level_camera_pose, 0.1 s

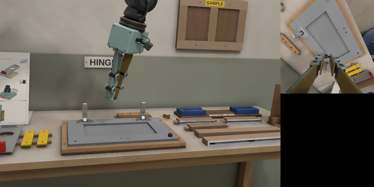R -87 222 1000, -25 96 12, -46 -1 -89, 20. Camera 377, 1 21 98, 100 -5 0
R478556500475596512454499411020

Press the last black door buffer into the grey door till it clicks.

R483569496475597508469500405000
